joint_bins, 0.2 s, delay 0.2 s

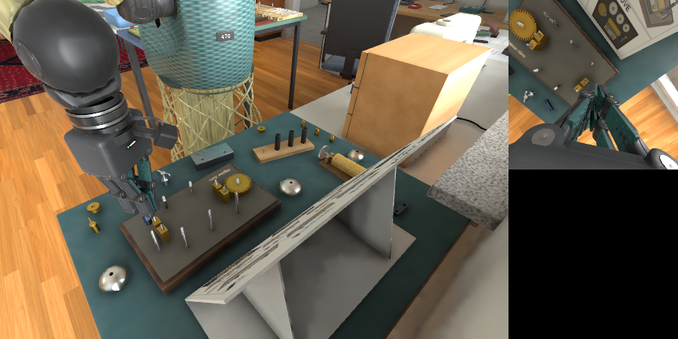R joints 140 42 22 103 -56 -58 -16, 732 -382 155, 0 2 -100, 70 -72 -1, 2. Torso joints 573. Base. Camera 1069 -359 470, -67 35 -65, 47 88 -1

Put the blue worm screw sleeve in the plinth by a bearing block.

127 128 128 128 127 130 128 0 128 128 128 128
